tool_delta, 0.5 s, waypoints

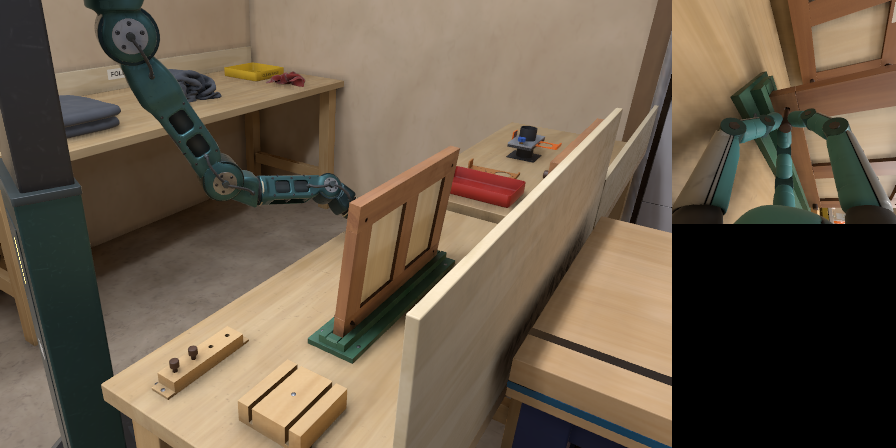R 193 594 1167, 78 19 -59, -32 -70 -64, 9, tips 0 -11 151, 12 7 151, -11 6 152. Base. Camera 1422, 1 43 90, 100 -3 0

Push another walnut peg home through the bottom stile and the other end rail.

R502501513500501500518t500523485i464483470m537484469 B500500500
